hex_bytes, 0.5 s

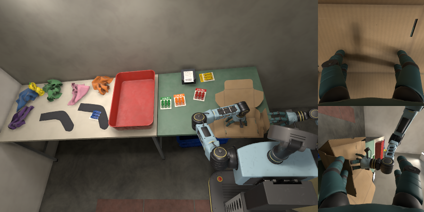R 530 1186 535, -94 33 2, -33 -94 2, 112, tips 19 -67 131, 19 66 131, -19 66 131, -19 -66 131. L 373 1375 623, 0 100 0, -100 0 4, 112, tips 19 66 131, 19 -66 131, -19 -66 131, -19 66 131. Base. Camera 1390, -13 85 51, 99 15 0

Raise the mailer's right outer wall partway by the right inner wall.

7FF8A0B3689380D804000800800800800800800800800800800800800800800800800800800181800800800800800800800800800800800800800800800
